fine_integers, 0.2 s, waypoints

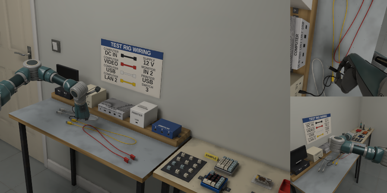R 76 -640 93, 81 -21 -55, -56 -4 -82, 0, tips 18 39 107, 19 55 108, 7 45 62, -10 43 56, -22 42 51. Base. Camera -1419 37 903, 74 -55 -39, -58 -81 5
7603,-64006,9262,-16289,17425,-10914,0,1751,3867,10658,1899,5480,10843,658,4517,6222,-996,4290,5567,-2197,4208,5061,0,0,0

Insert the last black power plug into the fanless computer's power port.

8568,-63631,8700,-15794,15121,-10884,0,1950,5401,9658,2181,4004,9832,661,4520,6214,-1008,4313,5554,-2160,4209,5051,-2,4,1
